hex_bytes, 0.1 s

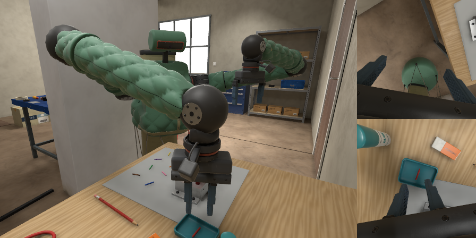R 44 286 339, 0 100 0, -99 0 12, 32. L 282 144 784, 0 100 0, -94 0 -33, 110. Camera 1136, 0 27 96, 100 0 0

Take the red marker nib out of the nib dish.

7FB80081B8007FF863D53804805802800800800000
